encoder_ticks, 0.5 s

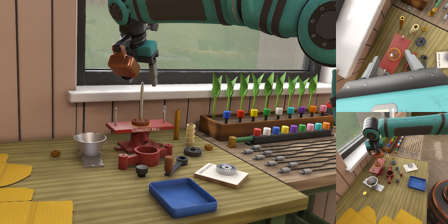R joints -24 18 74 -24 78 -111, 847 253 211, 32 -30 -90, -67 -74 0, 70. Camera -184 552 372, 91 -34 -23, -34 -94 7
1774,2255,2888,1772,2935,791,70

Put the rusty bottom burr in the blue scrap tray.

1774,2263,3010,1755,2815,848,70
